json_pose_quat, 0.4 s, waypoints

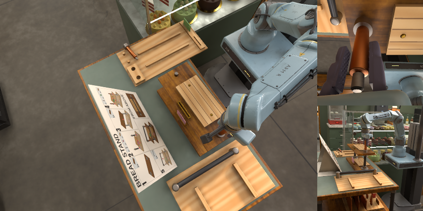R 576 319 244, 0 0 -100, 27 -96 0, 29. Base. Camera 798 332 853, -11 -30 -95, -87 48 -5
{"arm": {"position": [0.576, 0.319, 0.244], "rotation": [0.002, 0.991, 0.136, 0.002], "gripper": 0.029}, "base": [0.000, 0.000, 0.000]}

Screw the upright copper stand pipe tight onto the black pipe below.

{"arm": {"position": [0.585, 0.327, 0.244], "rotation": [0.002, 0.841, 0.541, -0.001]}}
